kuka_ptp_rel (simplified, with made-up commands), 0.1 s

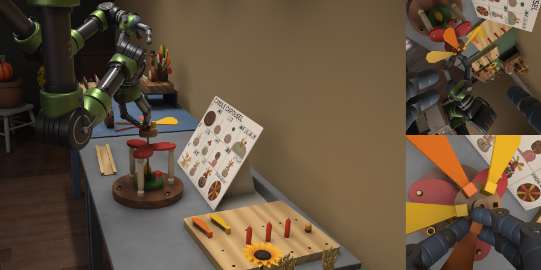R joints -20 -6 123 24 -101 88, 447 -77 250, 40 -14 -90, 35 -89 30, 3, tips 0 -12 145, 12 7 145, -12 10 147. L joints 12 37 76 86 -99 147, 623 129 449, -31 -72 -62, 49 -68 55, 70, tips 0 44 145, 12 -43 146, -12 -43 146. Torso joints 765. Base. Camera -493 -1123 685, 73 61 -32, 65 -76 3

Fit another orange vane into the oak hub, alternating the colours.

R: PTP_REL {A1 -0.97, A2 0.31, A3 -0.27, A4 -1.47, A5 1.30, A6 3.87}
R: GRIP(0.0)
L: GRIP(70.2)
